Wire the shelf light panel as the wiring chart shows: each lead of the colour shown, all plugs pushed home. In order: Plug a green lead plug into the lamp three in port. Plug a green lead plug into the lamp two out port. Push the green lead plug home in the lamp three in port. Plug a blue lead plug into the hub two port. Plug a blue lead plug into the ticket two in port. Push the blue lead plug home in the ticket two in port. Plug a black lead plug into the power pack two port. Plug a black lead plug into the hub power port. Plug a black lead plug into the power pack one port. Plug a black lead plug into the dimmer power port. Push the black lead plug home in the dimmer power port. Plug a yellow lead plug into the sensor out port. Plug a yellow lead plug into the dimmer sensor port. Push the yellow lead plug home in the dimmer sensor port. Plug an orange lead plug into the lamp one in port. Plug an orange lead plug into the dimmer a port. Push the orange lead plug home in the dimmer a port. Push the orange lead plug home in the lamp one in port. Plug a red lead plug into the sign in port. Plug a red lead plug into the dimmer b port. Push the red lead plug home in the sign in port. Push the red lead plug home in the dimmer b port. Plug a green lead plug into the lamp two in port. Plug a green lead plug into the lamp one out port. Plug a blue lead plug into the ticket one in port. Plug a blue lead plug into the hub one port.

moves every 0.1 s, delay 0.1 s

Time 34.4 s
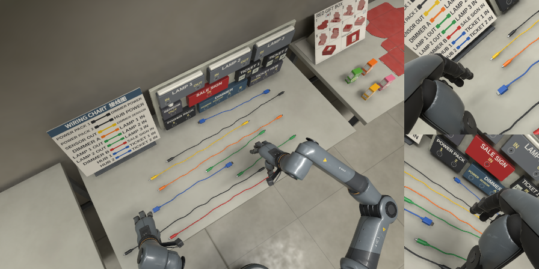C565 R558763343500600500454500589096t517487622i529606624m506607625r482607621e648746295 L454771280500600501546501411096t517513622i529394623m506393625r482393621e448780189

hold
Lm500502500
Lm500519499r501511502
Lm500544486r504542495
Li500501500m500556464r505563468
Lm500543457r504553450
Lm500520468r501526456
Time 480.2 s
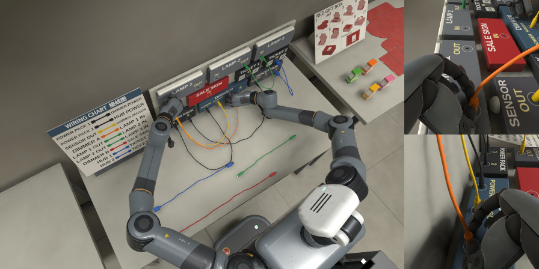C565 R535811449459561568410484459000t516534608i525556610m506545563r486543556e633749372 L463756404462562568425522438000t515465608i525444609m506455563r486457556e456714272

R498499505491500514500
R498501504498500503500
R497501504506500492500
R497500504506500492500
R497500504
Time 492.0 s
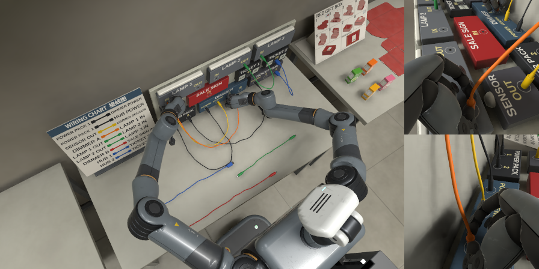C565 R536812448466561572409499458000t516533607i525555609m506545563r486543557e633745374 L463757404451561562422501437000t514465607i525445610m506455564r486458556e462698279

R499500508490500517500e496514494 L497501504511500483500
R499500507490501516500 L497501504511500483500
R498500507491501514500 L497501504509500486500
R497501507499500503500 L498501504502500498500
R497500506506500492500 L498501505495500508500
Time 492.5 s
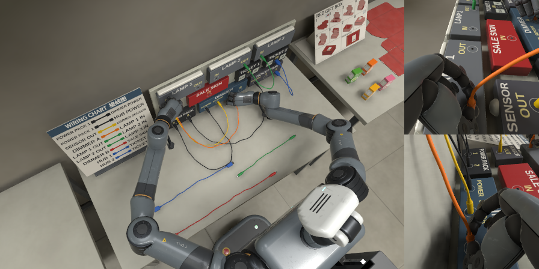C565 R536812448450561562413468461000t516533607i525555609m506545563r486543557e633753370 L463757405467561572427532440000t514465607i525445610m506455564r486458556e455723270

R497500506505500492500 L498500504495500508500
hold
hold
hold
R497501506505500493500 L498501505496500507500
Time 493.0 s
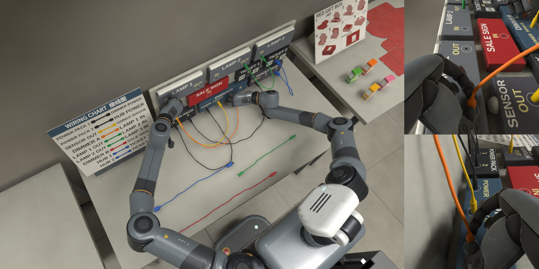C565 R535811448455561565411478459000t516533607i525555609m506545563r486543557e633751371 L463757405462561569424523439000t515466607i525445610m506455564r486458556e456717272

R496501506509500487500 L498501506491500514500
R496501506510501484500 L498501506490500517500
R497502506508501486500 L497500506491499515500t509476486
R498501506501500497500 L496500506498499503500
R499500506494500509500 L495500506505500490500
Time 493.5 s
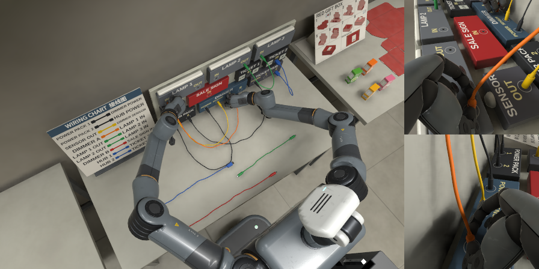C565 R535811449468560573409502458000t516533607i525555609m506545563r486543557e632745374 L463757405449560561422497437000t516466608i525445610m506455564r486458556e462699279

R498500507491500515500 L495501505509500485500
R498500507490500516500 L495501505510499484500
R499500506490500517500 L495501506510499483500
R499500506491500515500 L495501506509500486500
R498500506498500503500 L496501506502500498500
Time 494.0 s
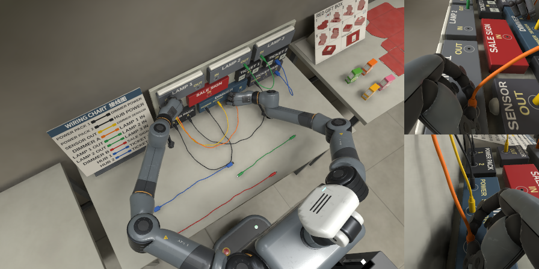C565 R535811449451561563413471460000t515534607i525555609m506545563r486543557e632752371 L463756405466561571426529440000t516466608i525445610m506455564r486458556e456719272

R497500505505500492500 L496502506495499508500
R497500506505500492500 L496501506495499508500
hold
hold
R497501507 L495502506
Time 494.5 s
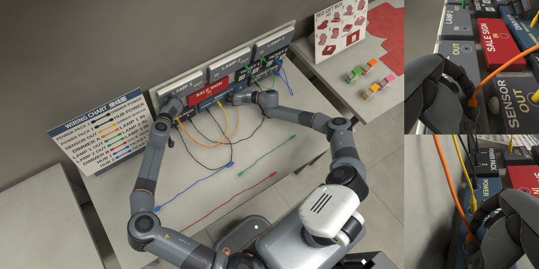C565 R535811449455561565411478459000t516533607i525555609m506545563r486543557e632751371 L463756405462561569424522439000t517467608i525445609m506455564r486458556e456716273

hold
L495502507
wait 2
R498501506 L496502505
R499501504 L497501503
R500501502 L499501502
R500501501t505519490i499482486 L500501501t506481490i499518487
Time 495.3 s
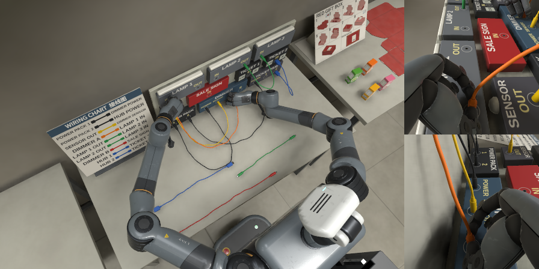C565 R535811449455561565411478459000t516533607i525555609m506545563r486543557e633751371 L463756405462561569424522439000t517467608i525445609m506455564r486458556e456716272

R500501501t502507497i500493496 Lt502493497i500507496
Rt500499500i500501500 L500501501t500501500i500499500
Rt500498500 Lt500502500
Rt500497500i500502500 Lt500502500i500498500
Rt500497500i500503500 Lt500502500i500497500
Rt501494500i501508500m500500502r500499501 Lt501505500i501492500m500500502r500501502
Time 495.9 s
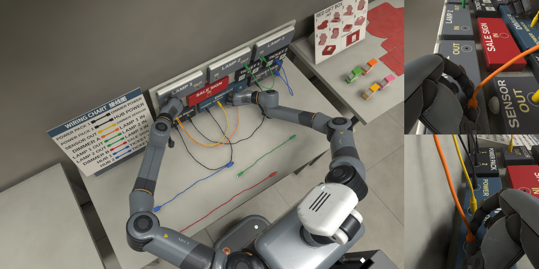C565 R535811449455561565411478459003t516531607i525556609m506545563r486543557e633751371 L463756405462561569424522438003t517469608i525444609m506455564r486458556e456716272

Rt501496500i501508500m500500506r500499505 Lt501506500i501492500m500501505r500501505
Rt501499500m500498507r500497507 Lt500503500i500495500m500500506r500501505
Ri500502499m500499507r500498507 Lt500499500m500500506r500501505
R502498498m500500506r500499505 L501498498m500500506r500501505
R507489493i500499500 L502490491m500501505r500501505
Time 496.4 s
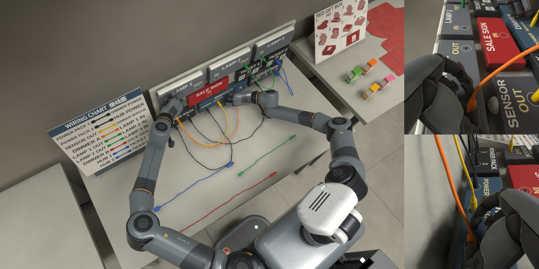C565 R535812449455561565411478459010t517528607i526565609m506543570r487540564e633751371 L463757405462562569424522438011t517473608i526436609m506456570r487459561e456716272

R514480489 L504480483
R518477487m500500501r500500501 L504477477
R518481488m500500501 L502480477
R511489493 L500489487
hold
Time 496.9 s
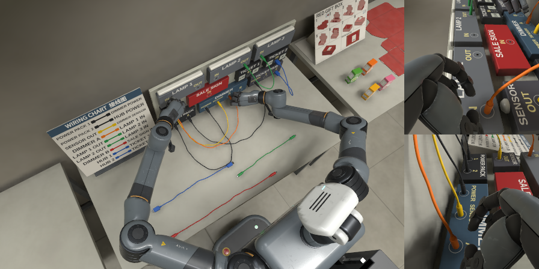C565 R542803444455561565411478460009t517528607i525564609m506544574r487540567e645745369 L465748396462561569424522438009t517472608i526436609m506457575r487460566e454707264

R499501501500500500500
hold
R501500498500501500500t500499500i500501500 L500500497500499500500t500501500i500499500
R501499491500505500500 L499504487500495500500
R500499484500509500500 L497511477500490500500
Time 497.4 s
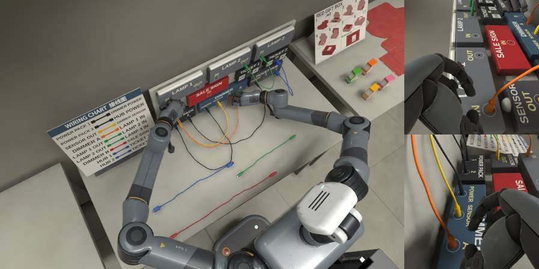C565 R543802443455561565411478460009t517528607i525564609m506544575r487540567e646745368 L464747395461562569425522438009t517472608i526436609m506457575r487460566e453706263

R500500478500512500500 L495516469500486500500e497492478
R501500475501515500500 L494518464500484501500
R502499474501516500500 L494519462500483501500
R503499475500516500500 L494521462500482500500
R503500475500516500500 L493521462500482500500
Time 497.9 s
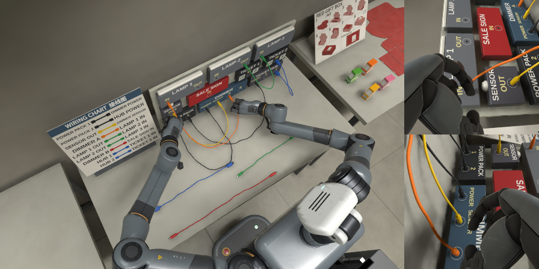C565 R544802431472561574404478482011t517527607i526565609m506544575r487540567e653760354 L461756378445561556443522421010t517473608i526435609m506457575r487460566e452703251

R502500475500516500500e490542458 L493521462500482500500
R502500475501516500500e484539457 L494520462500482500500
R501500475501516500500 L494520462500482501500
R501500474500516500500 L494521463499482501500
R501500474500516500500 L493521463499482500500e499507494
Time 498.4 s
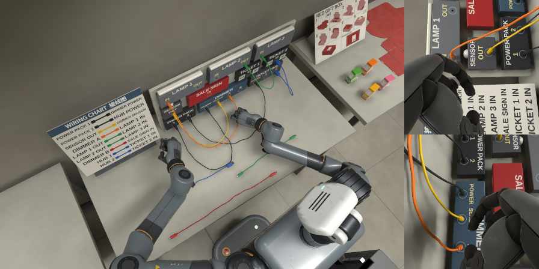C565 R546803418495561579403478511011t517527607i526565609m506544575r487540567e647780332 L457767356429561535473523406010t517473608i526435609m506457575r487460566e451705242

R501500474500516500500 L493520463500482500500e499506496
R501501474500516500500 L494521462500482500500
R501501474500516499500 L494521462500483500500
R501500475500516499500 L494520463499483501500
R501500475500516500500 L493520463499482501500
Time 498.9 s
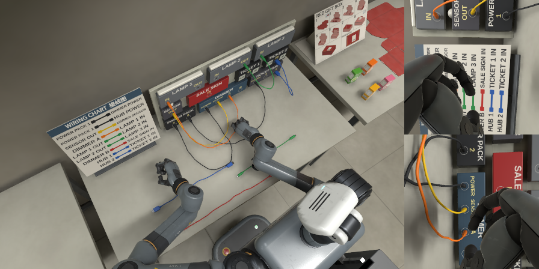C565 R548803403519562576411478540011t517527607i526565609m506544575r487540567e635790313 L453779334422562510506523403010t517473608i526435609m506457575r487460566e451710239

R501501474500516500500e485504486 L494521463500482500500
R501501474500516500500e490503496 L494521463500482500500
R501501475500516500500e490502500 L494520463499482500500e500512501
R501501475500516499500e488502502 L494520463499482500500e500511501
R501501474500516499500e487502503 L494520463500482501500
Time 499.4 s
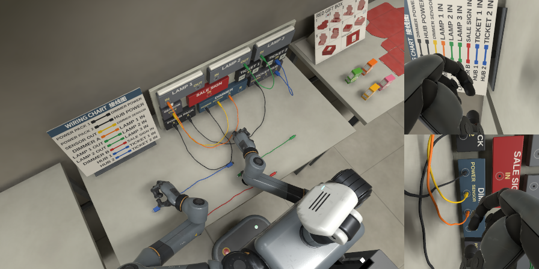C565 R550803388541562567428477565011t517527607i526565609m506544575r487540567e627793306 L450790312423562483538522410010t517473608i526435609m506457575r487460566e450717237

R501500474499515500500e485503503 L494520463500482501500
R501500475499515500500e485502504 L494520464500483500500
R502501479500513499500e486501505 L495517469499486500500
R501501483500511499500e487501500 L496513476499488500500
R500500491499506500500 L498507487500493500500
